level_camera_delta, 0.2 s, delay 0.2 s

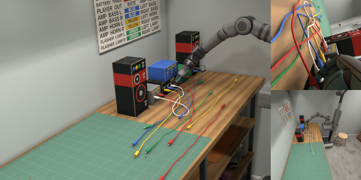R 184 633 1704, -44 89 12, -56 -17 -81, 2, tips 15 28 90, 16 48 91, 6 37 53. Base. Camera 664, -3 35 93, 100 7 0

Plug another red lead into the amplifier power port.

R496501504500500500498t501515493i503486491m500501499 B500500500
